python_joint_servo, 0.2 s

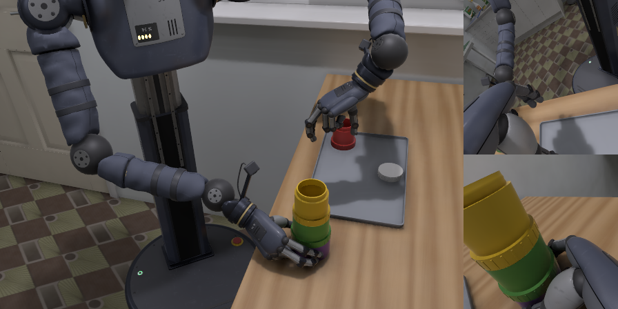R joints 25 2 -60 69 -16 -21 112, 538 177 22, 14 84 -53, 99 -16 0, 74, tips 15 1 125, 24 90 126, 7 91 125, -10 43 56, -22 42 51. L joints 74 79 -91 107 120 -70 -90, 374 324 168, 0 0 -100, 28 96 0, 81, tips 15 1 125, 23 -96 126, 6 -95 126, -10 -40 66, -21 -39 59. Torso joints 812. Base. Camera 1180 -167 792, -78 23 -59, 34 94 -8
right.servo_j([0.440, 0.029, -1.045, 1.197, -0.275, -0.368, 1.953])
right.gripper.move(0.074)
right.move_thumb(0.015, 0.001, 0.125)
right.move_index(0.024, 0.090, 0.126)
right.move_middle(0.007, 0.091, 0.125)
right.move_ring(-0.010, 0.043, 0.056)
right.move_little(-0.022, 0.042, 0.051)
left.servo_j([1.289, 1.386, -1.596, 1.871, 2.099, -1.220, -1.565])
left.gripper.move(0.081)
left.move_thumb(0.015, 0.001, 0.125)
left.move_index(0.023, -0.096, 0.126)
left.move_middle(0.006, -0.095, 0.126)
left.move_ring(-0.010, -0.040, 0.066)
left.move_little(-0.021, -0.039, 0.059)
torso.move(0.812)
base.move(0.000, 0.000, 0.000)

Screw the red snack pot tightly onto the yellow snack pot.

right.servo_j([0.438, 0.028, -1.042, 1.196, -0.281, -0.367, 1.954])
right.gripper.move(0.060)
right.move_thumb(0.016, 0.031, 0.124)
right.move_index(0.022, 0.075, 0.126)
right.move_middle(0.006, 0.076, 0.124)
right.move_little(-0.021, 0.041, 0.052)
left.servo_j([1.189, 1.658, -1.634, 2.002, 2.120, -0.951, -1.464])
left.gripper.move(0.084)
left.move_thumb(0.015, 0.003, 0.125)
left.move_middle(0.006, -0.096, 0.126)
